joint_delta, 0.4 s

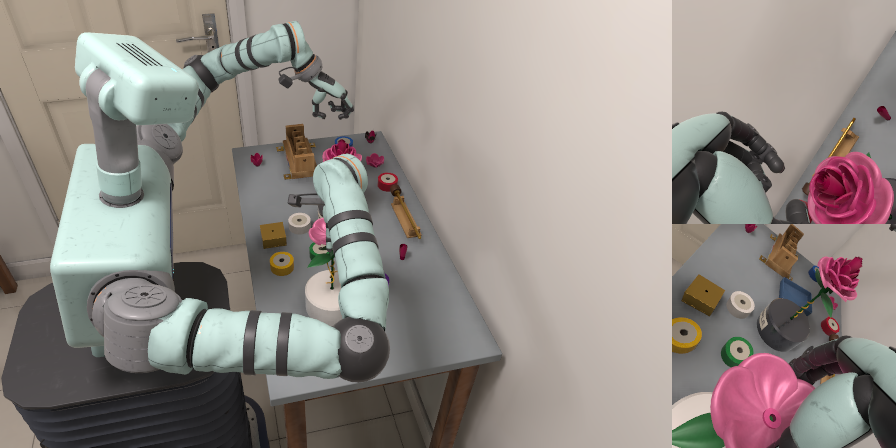R joints 87 40 -52 111 114 -96 47, 416 22 1026, -9 -12 -99, 33 93 -14, 74, tips 13 -9 104, 18 78 105, 4 77 105. L joints 56 85 -13 115 118 -102 60, 479 314 1108, -1 0 -100, -97 26 1, 16, tips 14 -20 90, 14 -59 91, 5 -37 62. Torso joints 213. Base. Camera 237 -749 1754, 17 73 -67, 97 -22 1

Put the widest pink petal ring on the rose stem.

R527516463543429497712496t500502501i500497500m500500500 L500500500500500500500501t500500500m500500499 B500500500
